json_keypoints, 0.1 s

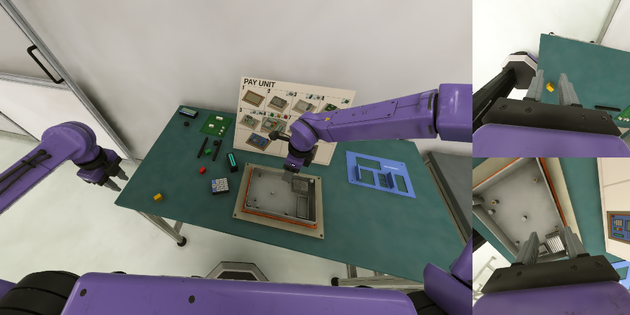R 463 -168 95, -1 0 -100, 92 -40 -1, 51. L 381 400 118, 0 0 -100, 98 -18 0, 31. Base. Camera 123 4 633, 59 3 -81, 5 -100 0
{"right": {"points": [463.9, -167.7, 214.9, 430.6, -153.5, 95.1, 495.8, -181.9, 94.7]}, "left": {"points": [380.5, 400.0, 237.6, 405.9, 395.5, 117.7, 355.8, 404.9, 117.5]}, "base": [0.0, 0.0, 0.000]}

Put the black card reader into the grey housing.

{"right": {"points": [483.9, -113.6, 215.2, 454.1, -92.5, 95.2, 513.2, -134.7, 95.2]}, "left": {"points": [380.6, 400.1, 237.5, 406.0, 395.5, 117.6, 355.9, 404.9, 117.4]}}
